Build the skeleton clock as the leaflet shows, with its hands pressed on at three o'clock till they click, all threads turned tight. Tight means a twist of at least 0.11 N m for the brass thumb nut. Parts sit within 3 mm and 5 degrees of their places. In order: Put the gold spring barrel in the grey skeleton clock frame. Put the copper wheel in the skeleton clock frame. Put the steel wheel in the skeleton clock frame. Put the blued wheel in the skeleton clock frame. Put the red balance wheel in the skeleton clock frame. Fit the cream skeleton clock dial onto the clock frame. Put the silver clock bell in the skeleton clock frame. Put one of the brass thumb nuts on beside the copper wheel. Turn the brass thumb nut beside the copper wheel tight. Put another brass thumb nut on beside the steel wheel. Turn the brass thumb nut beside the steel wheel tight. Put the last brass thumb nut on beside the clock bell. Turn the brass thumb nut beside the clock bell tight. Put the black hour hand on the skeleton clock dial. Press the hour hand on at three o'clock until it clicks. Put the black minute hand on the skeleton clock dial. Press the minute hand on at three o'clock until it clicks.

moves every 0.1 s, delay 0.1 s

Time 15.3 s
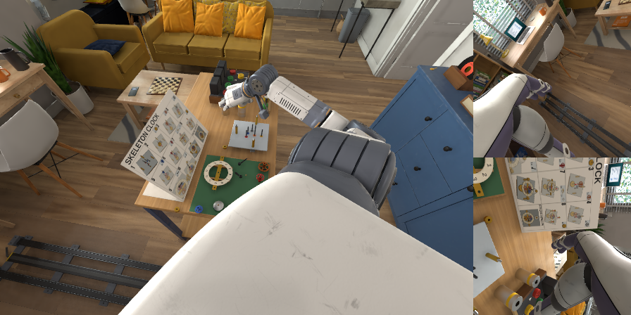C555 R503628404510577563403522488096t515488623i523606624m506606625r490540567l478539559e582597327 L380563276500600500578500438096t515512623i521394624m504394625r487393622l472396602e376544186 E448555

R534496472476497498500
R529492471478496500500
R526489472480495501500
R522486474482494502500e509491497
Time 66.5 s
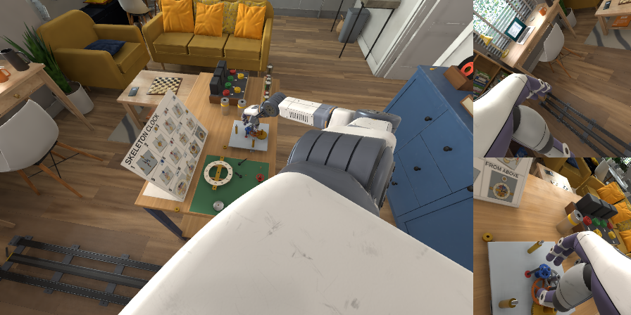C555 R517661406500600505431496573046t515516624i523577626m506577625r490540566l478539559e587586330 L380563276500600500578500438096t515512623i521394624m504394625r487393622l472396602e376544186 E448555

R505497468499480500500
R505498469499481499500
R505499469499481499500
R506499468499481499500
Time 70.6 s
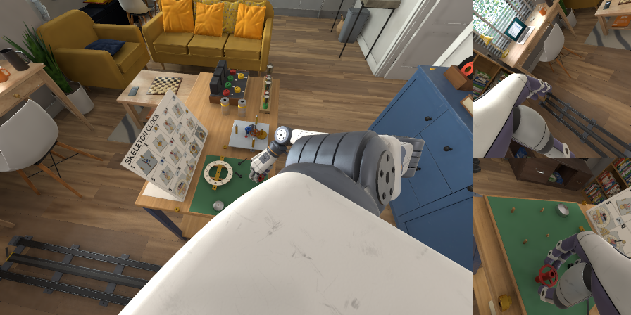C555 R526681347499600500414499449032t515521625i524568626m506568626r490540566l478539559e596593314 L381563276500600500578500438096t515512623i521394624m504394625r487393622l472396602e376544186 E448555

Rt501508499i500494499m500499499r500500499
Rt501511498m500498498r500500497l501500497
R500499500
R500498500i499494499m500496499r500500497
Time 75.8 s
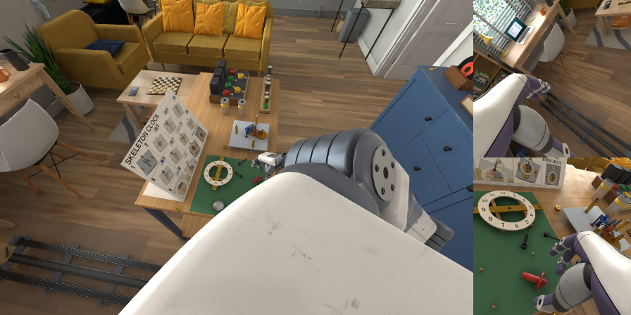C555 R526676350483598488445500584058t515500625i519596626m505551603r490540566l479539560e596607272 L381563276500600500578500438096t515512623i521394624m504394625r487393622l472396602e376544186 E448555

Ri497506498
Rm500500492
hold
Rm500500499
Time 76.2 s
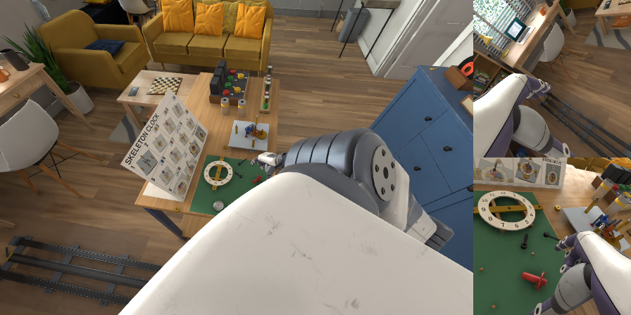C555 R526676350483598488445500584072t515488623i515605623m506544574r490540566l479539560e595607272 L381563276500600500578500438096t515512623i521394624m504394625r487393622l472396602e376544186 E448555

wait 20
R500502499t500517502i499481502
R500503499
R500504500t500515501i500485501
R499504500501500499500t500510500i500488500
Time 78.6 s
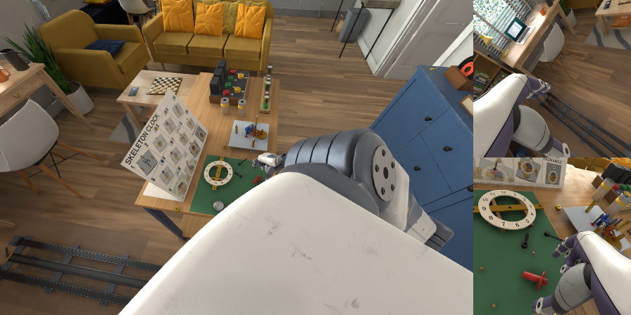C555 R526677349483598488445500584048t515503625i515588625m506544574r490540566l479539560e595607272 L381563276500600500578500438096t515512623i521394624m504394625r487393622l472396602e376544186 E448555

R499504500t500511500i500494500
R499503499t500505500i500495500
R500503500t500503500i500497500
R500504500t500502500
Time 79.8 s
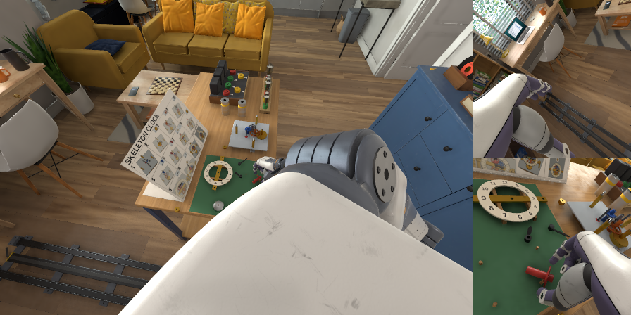C555 R526684349484598490445500584027t515518624i515575625m506544574r490540566l479539560e593610272 L381563276500600500578500438096t515512623i521394624m504394625r487393622l472396602e376544186 E448555

Rt500499500
R500502500
hold
hold
hold
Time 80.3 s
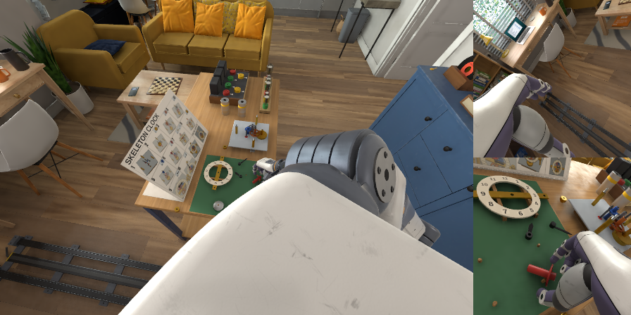C555 R526686349484598490445500584029t515517624i515577625m506544575r490540567l479539560e592610272 L381563276500600500578500438096t515512623i521394624m504394625r487393622l472396602e376544186 E448555

Rt500505500i500495500
hold
Rt500505500i500495500
Rt500505500i500495500
Rt500504500i500495500
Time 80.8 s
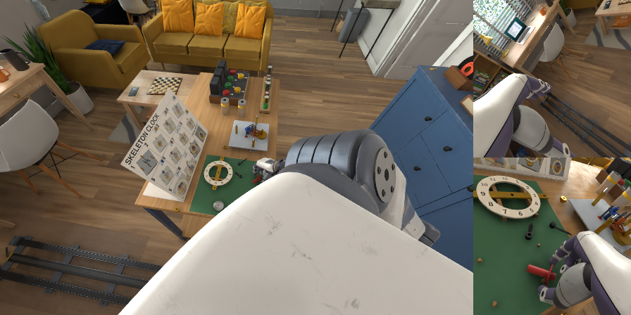C555 R526686349484598490445500584021t515522625i515572625m506544575r490540567l479539560e592610272 L381563276500600500578500438096t515512623i521394624m504394625r487393622l472396602e376544186 E448555

Rt500501500i500495500
Rt500503499i500497499m500500499r500500499l500500499
Rt500504499m500500497r500500497l500500497
Rt500506499i500497499
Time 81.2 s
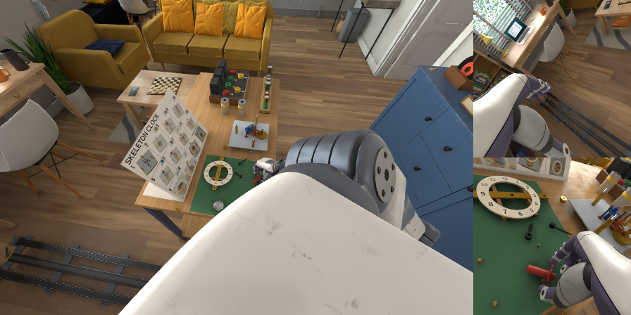C555 R526686349484598490445500584019t515523624i515569625m506544574r490540566l479539560e592610272 L381563276500600500578500438096t515512623i521394624m504394625r487393622l472396602e376544186 E448555

Rm500500497r500500497l501500498
R500499500i500496500m500500497r500501498l501501498
R500498500
R500495500
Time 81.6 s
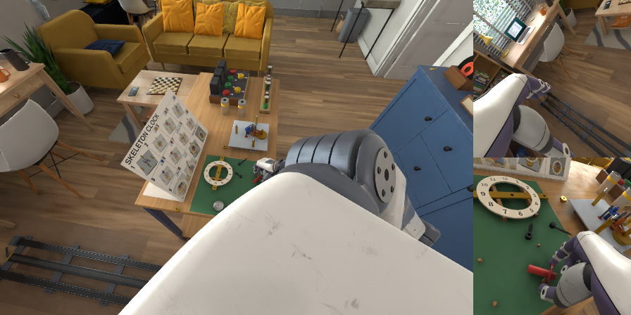C555 R526686349484598490445500584018t515524624i515570626m507544570r490541562l479540556e592610272 L381563276500600500578500438096t515512623i521394624m504394625r487393622l472396602e376544186 E448555

R500493500
R500490500
R500487500
R500485500
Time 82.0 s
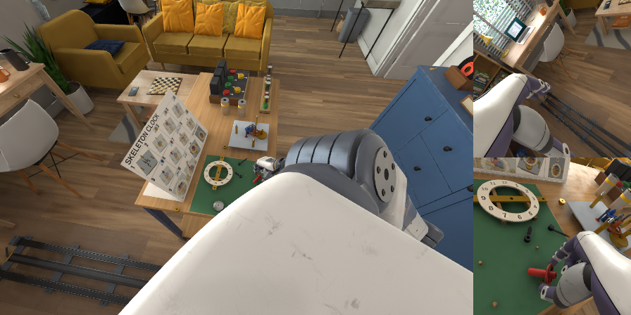C555 R526683349484598490445500584018t515524624i515570626m507544569r490541562l479540556e593610272 L381563276500600500578500438096t515512623i521394624m504394625r487393622l472396602e376544186 E448555

R500484500
R500484500
R500485500
R500487500
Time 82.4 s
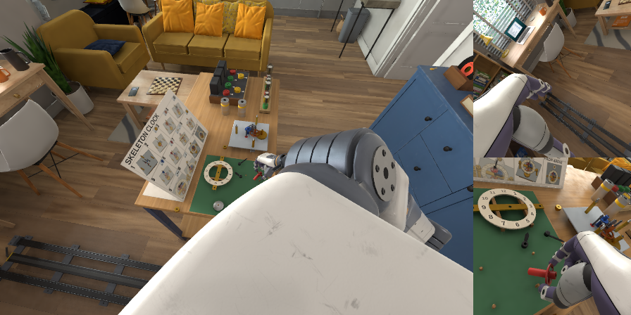C555 R526676349484598490445500584018t515524624i515570626m507544569r490541562l479540556e595608271 L381563276500600500578500438096t515512623i521394624m504394625r487393622l472396602e376544186 E448555

R500489500
R500492500
hold
hold
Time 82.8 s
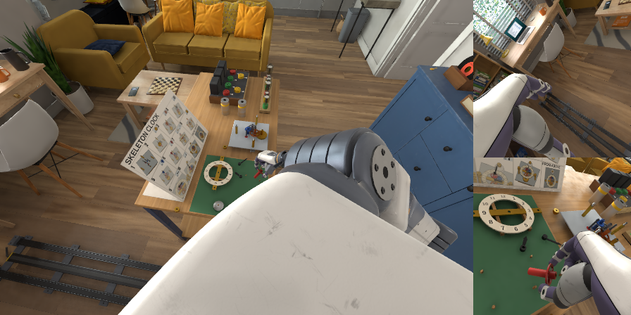C555 R526672349484598490445500584018t515524624i515570626m507544569r490541562l479540556e596606271 L381563276500600500578500438096t515512623i521394624m504394625r487393622l472396602e376544186 E448555

hold
R499497501503500496500
R498494503506500492500
R496494505509500489500
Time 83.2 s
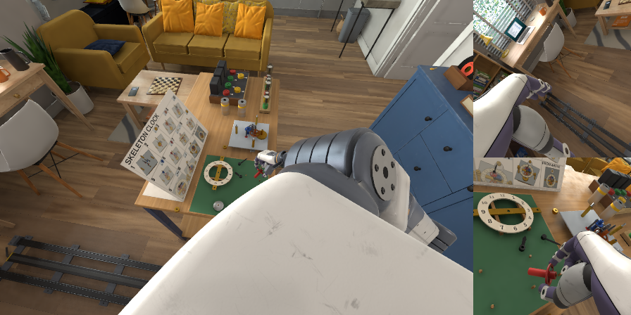C555 R526672350488599493445500584018t515524624i515570626m507544569r490541562l479540556e595607270 L380563276500600500578500438096t515512623i521394624m504394625r487393622l472396602e376544186 E448555

R496497506510499488500
R496499506510499488500
R496501506510499487500
R495502506510499487500
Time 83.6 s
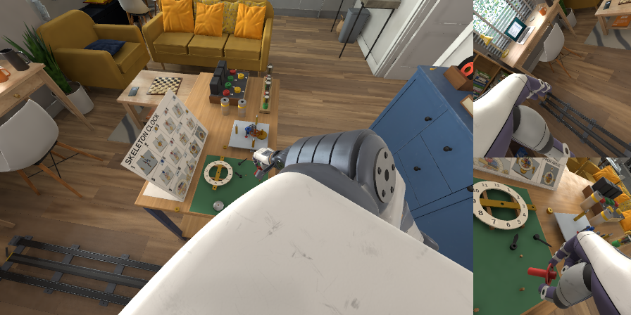C555 R525671353504600506444497583018t515524624i515570626m507544569r490541562l479540556e590612267 L381563276500600500578500438096t515512623i521394624m504394625r487393622l472396602e376544186 E448555

R496504505510499487500
R496506504510500487500e483513493
R497507503510500487500e488509497
R498508502510499487500e493506500
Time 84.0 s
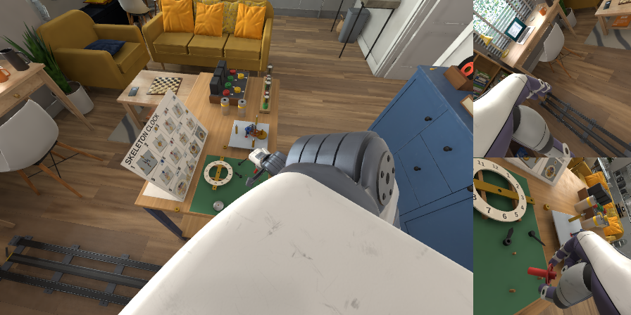C555 R524672355522596520443496582018t515524624i515570626m507544569r490541562l479540556e582618264 L381563276500600500578500438096t515512623i521394624m504394625r487393622l472396602e376544186 E448555

R498508501510499487500t500503500i501495499r500500499e494505501
R498509500510499487500e494505502
R498509500510499487500e494504503
R498509500510499487500e494504504
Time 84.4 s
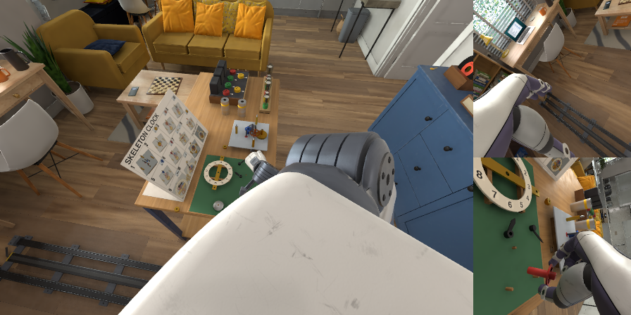C555 R524675356538586533441496581019t515523625i515569625m507544569r490541562l479540556e579620264 L381562276500600500578500438096t515512623i521394624m504394625r487393622l472396602e376544186 E448555

R498509500509500487500e494505505
R498510499508500488500e491506502
R498511499507499491500e490506498
R499511499504499495500e494504500
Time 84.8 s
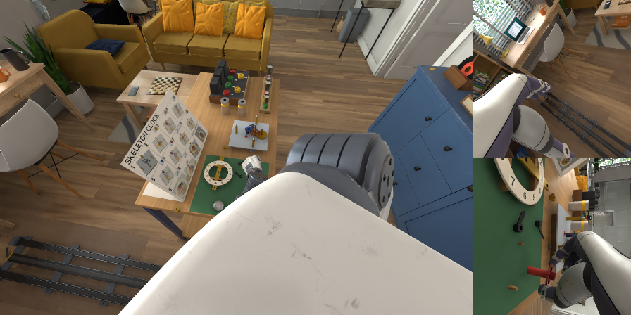C555 R524679356552574543440496580019t515523625i515569625m507544569r490541562l479540556e576623266 L381563276500600500578500438096t515512623i521394624m504394625r487393622l472396602e376544186 E448555

R500510499e500501505
R501505501e502500506
Rt500505499e501500503
hold
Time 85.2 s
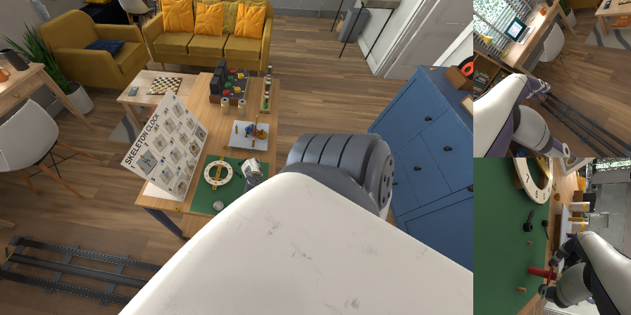C555 R524682356554571545439496579018t515523625i515569625m507544569r490541562l479540556e575623267 L380562276500600500578500438096t515512623i521394624m504394625r487393622l472396602e376544186 E448555

R500500500
Rt500503500i500498500
hold
Rt501498500i500502500m500500501r500500501l500500501
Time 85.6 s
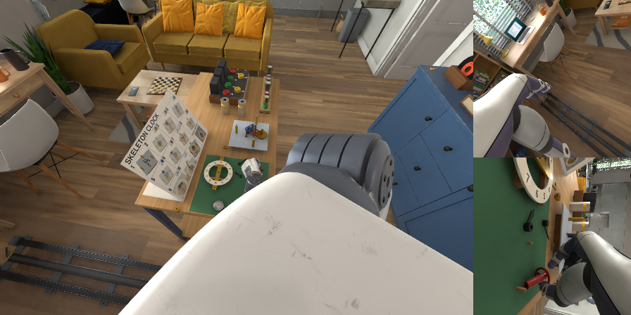C555 R524682356554571545439496579011t515528624i516565625m507544569r490541562l479540556e575623267 L381562276500600500578500438096t515512623i521394624m504394625r487393622l472396602e376544186 E448555

R500499500t500491500i499508500m500500502r500500502l500500502
Rt500488500i499512500m500500505r500500503
Rt500490500m500499503l500500502
Rt500495500m500500503r500500502
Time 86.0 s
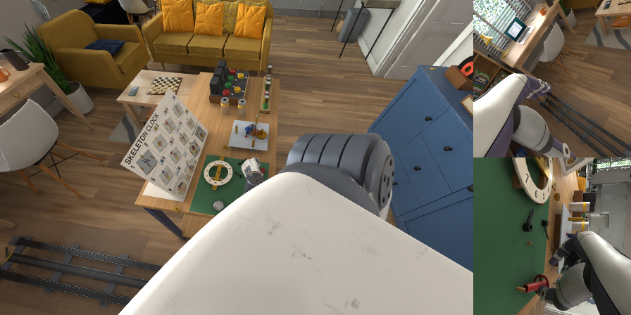C555 R524682356554572545439496579025t515519624i515575625m507543573r490541564l479540558e575623267 L381562276500600500578500438096t515512623i521394624m504394625r487393622l472396602e376544186 E448555

Rl500499501
hold
Rl500499501
hold
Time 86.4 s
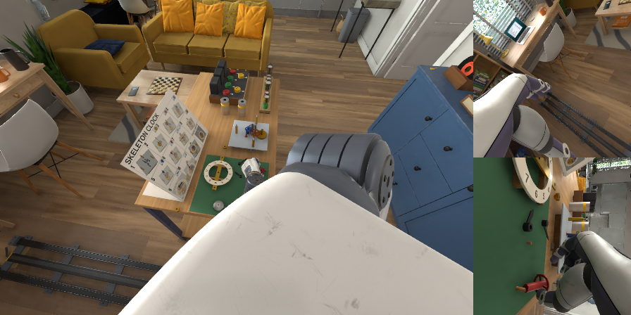C555 R524682356554572545439496579030t515516624i515578625m507543575r490541565l479539559e576623267 L381562276500600500578500438096t515512623i521394624m504394625r487393622l472396602e376544186 E448555

R500498500
R500489500
R500480500499501501500
R501482500496501505500
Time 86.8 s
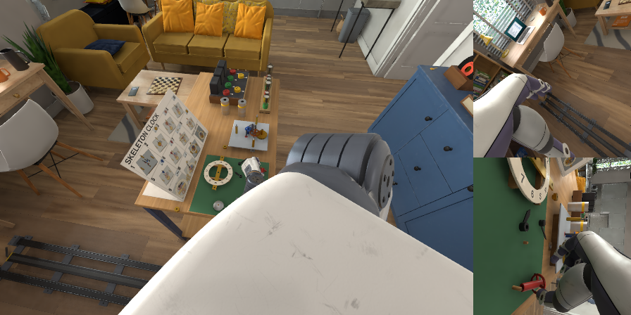C555 R524679356554572545439496579030t515516624i515578625m507543575r490541566l478539560e576623267 L381562276500600500578500438096t515512623i521394624m504394625r487393622l472396602e376544186 E448555

R502489501493500509500
R502493502491500511500
R501494502490500512500
R502494501490500512500
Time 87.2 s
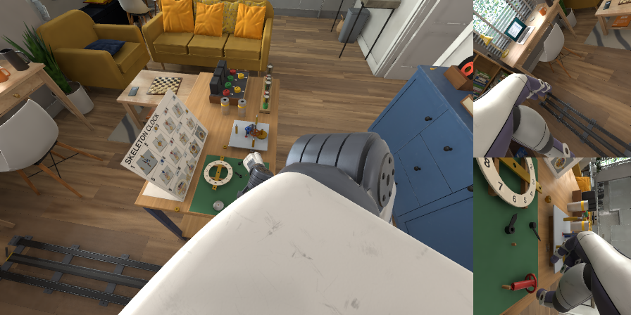C555 R524674356545582537440496580030t515516624i515578625m507543575r490541566l478539560e581620269 L381562276500600500578500438096t515512623i521394624m504394625r487393622l472396602e376544186 E448555

R502493501490500512500
R502494501490500512500e520483517
R501494502490500513500e520482518
R502495502490500513500e518482516
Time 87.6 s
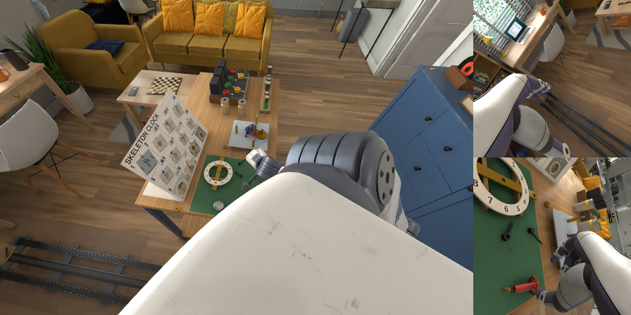C555 R524672356530592525441498580030t515516624i515578625m507543575r490541566l478539560e588615274 L381562276500600500578500438096t515512623i521394624m504394625r487393622l472396602e376544186 E448555

R502495502490500512500e517483514
R502495501490500512500e516481515
R502495501490500512500e516480516
R503495502490500512500e516479516
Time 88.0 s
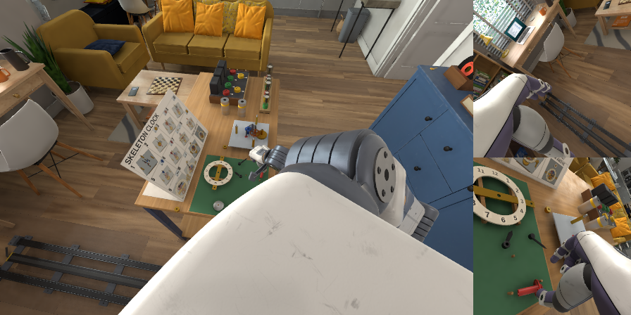C555 R524671356513599511441499581030t515516624i515578625m507543575r490541566l478539560e595608280 L381563276500600500578500438096t515512623i521394624m504394625r487393622l472396602e376544186 E448555

R503496503490500511500e514479516
R502498502493500508500e509486511
hold
R500500500
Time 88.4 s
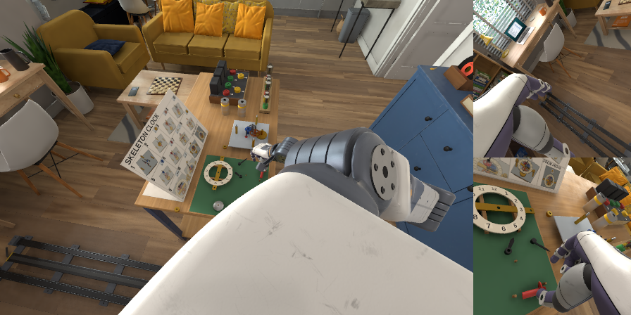C555 R524669357500600500441500581030t515516624i515578625m507543575r490541566l478539560e600600286 L380563276500600500578500438096t515512623i521394624m504394625r487393622l472396602e376544186 E448555

hold
hold
Rt500499500i501502500
Rt500493501i502509502m499501511
Rt500483501i505515501m498513533
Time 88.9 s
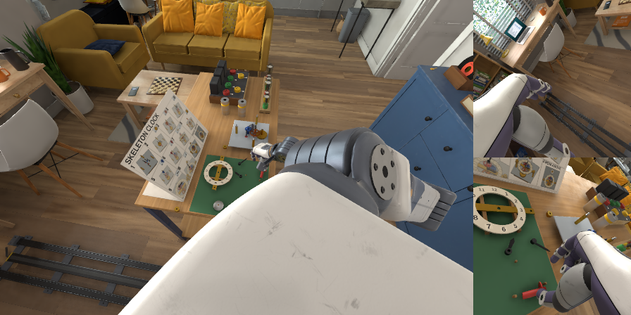C555 R524669357500600500441500581030t515516624i515578625m507543575r490541566l478539560e601600287 L381562276500600500578500438096t515512623i521394624m504394625r487393622l472396602e376544186 E448555

Rt500477499i506522499m499544546
Rt500480498i506519498m501557536
Rt500488498i504511498m502540515
Rm501524502
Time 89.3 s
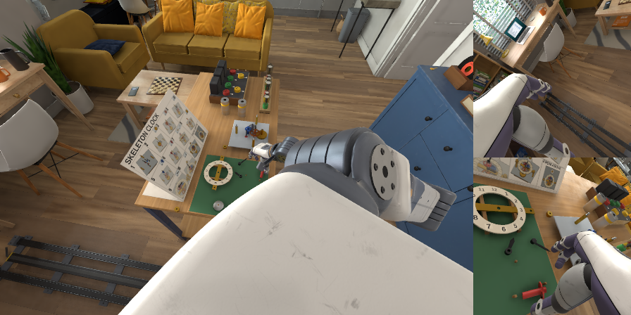C555 R524669357500600500441500581085t515493624i521602625m505582624r490541566l478539560e601600286 L381562276500600500578500438096t515512623i521394624m504394625r487393622l472396602e376544186 E448555

hold
Ri501503499
R500503500500502500500t500511501i501490500m500489499
R500510500500507500500m500489499
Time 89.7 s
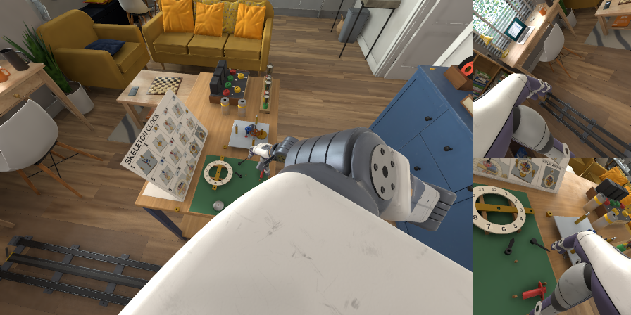C555 R524669357500600500441500581096t515488623i523603625m506606626r490541566l478539560e600600286 L381562276500600500578500438096t515512623i521394624m504394625r487393622l472396602e376544186 E448555

R500512500500509499500t500514501i500489500m500489500
Rt500512500i500490499m500488500
Rt500512500i500489500m500488500
Rt500512500i500489500m500488500
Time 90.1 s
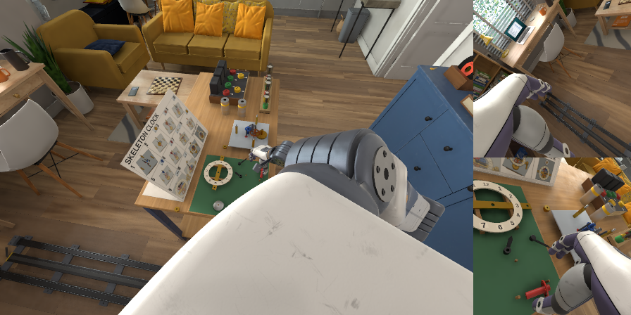C555 R524672357501600500448500586071t515504625i524589626m506591625r490541566l478539560e597605282 L381562276500600500578500438096t515512623i521394624m504394625r487393622l472396602e376544186 E448555

Rt500503500i500499500m500499500
Rt500503500i500499500m500499500r500500498l500501498
Rt500502500i500497500m500496500r500499501l501500500
Rt500503500m500495500
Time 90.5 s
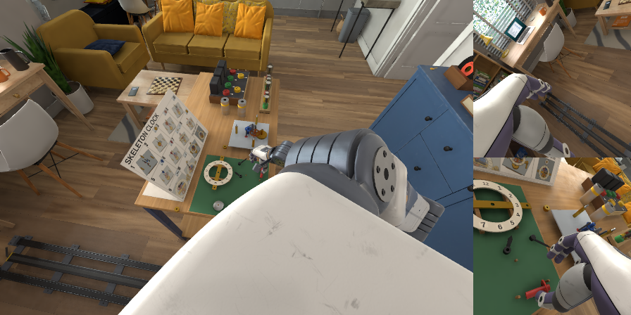C555 R524672357501600500448500586053t515513625i524581625m506582625r490541565l478539559e597605282 L381562276500600500578500438096t515512623i521394624m504394625r487393622l472396602e376544186 E448555

Ri500499500m500499500r500500501l500500501
Rt500504500i500498500m500499500r500501498l500500499
Rt500499500i500502500m500501500r500500498
Rt500492501i498509501m499491497r500500499l500500499
Rt500482501i496519501m499474480
Rt500480500i494519500m500468461r500500501
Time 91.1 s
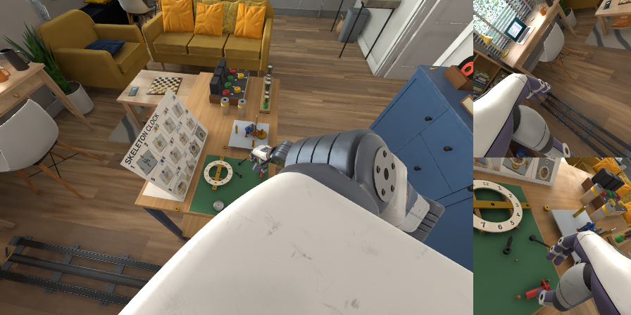C555 R524672357501600500448500586050t515514625i523581626m506577624r490540564l479539558e597605282 L381562276500600500578500438096t515512623i521394624m504394625r487393622l472396602e376544186 E448555

Rt500481498i494515498m501478457r500500502l500500501
Rt500488497i495509497
Rm501499490
Rm500499496
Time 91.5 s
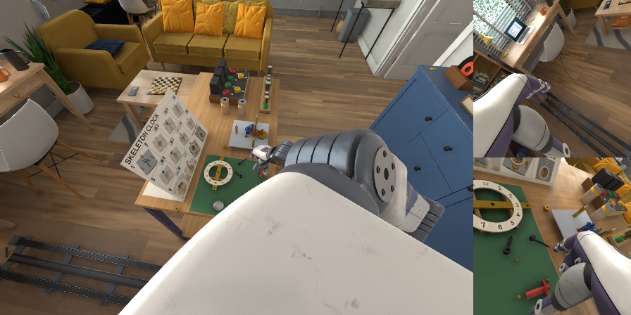C555 R524672357501600500448500586068t515491624i516602625m506544578r490540566l479539559e597605282 L381562276500600500578500438096t515512623i521394624m504394625r487393622l472396602e376544186 E448555

Ri500503499
Rt500506502i500497501
R501498501498497501500t500517502i500488501
R502495502496492502500t500516501
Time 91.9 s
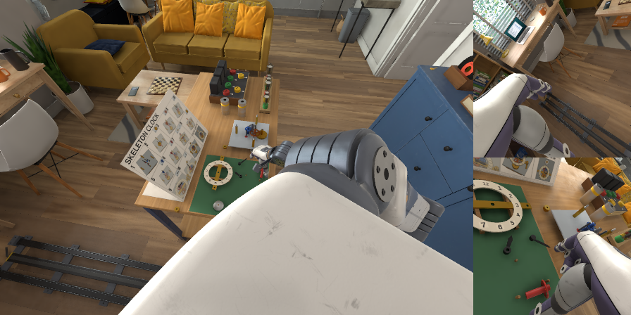C555 R524672357501600500448500586069t515489623i515603625m506543574r490540566l478539559e597605282 L381562276500600500578500438096t515512623i521394624m504394625r487393622l472396602e376544186 E448555

R505495503494488502500i500490499
R506498504493486502500t500508499i500491499
R507500504493485503500t500512500i500489500e512461541
R506500504493484503500t500504500i500497500e507465537
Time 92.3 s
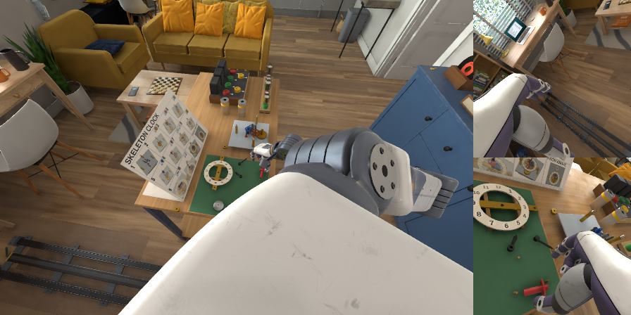C555 R526671357499600493436505577044t515506624i515587625m506543574r490540566l478539559e603594294 L381562276500600500578500438096t515512623i521394624m504394625r487393622l472396602e376544186 E448555

R506500504493485504500t500504500i500497500m500500498r500500498l500500499e502473531
R506501504493485504500t500502500i500496500m500501500r499500500l501500500e498483525
R506503504493486504500t500503500m500500501e495497515
R505504504493486505500t500501500i500498500m500500501r500500501l500500501e493511505
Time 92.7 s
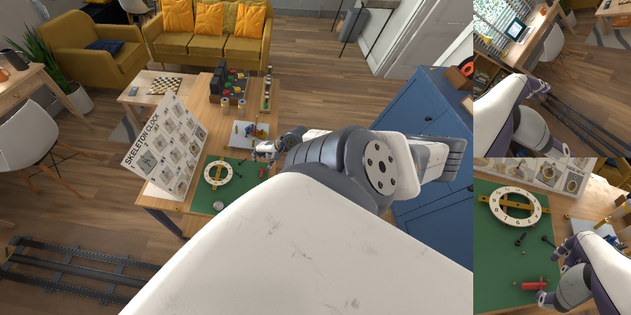C555 R528671359497598482421508561033t515514624i515580625m506543573r490540565l479539559e604583307 L381563276500600500578500438096t515512623i521394624m504394625r487393622l472396602e376544186 E448555

R503505503493485506500t500503500i500496500m500500498r500500498l500500499e491517503
R502505502493485506500t500501500i500499500m501500500r501500500l500500501e489517506
R502506502493485506500t500501500m500500501
R502507501493485506500r500500501l500500501
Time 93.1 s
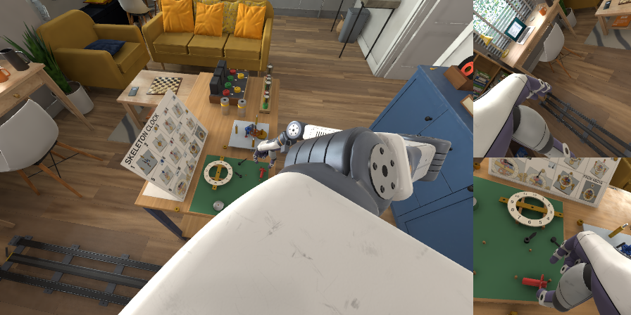C555 R530673360494596472410507543029t515516624i515576625m506544573r490540565l479539559e601588309 L380562276500600500578500438096t515512623i521394624m504394625r487393622l472396602e376544186 E448555

R501507501493485507500i500501500
R500506501494486507500
R500504501496491505500
R500502501498496502500
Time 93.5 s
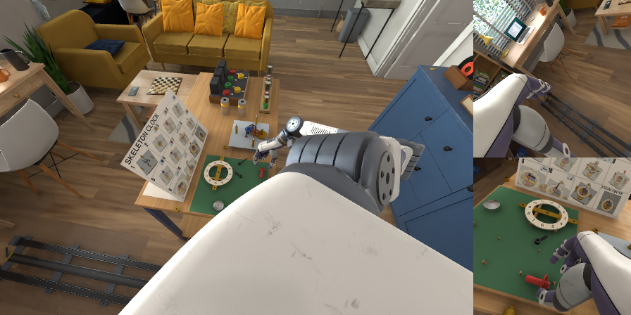C555 R530676360492592462403501523029t515516624i515577625m506543575r490540566l478539560e595594314 L381563276500600500578500438096t515512623i521394624m504394625r487393622l472396602e376544186 E448555

hold
hold
hold
R501506499500506498500
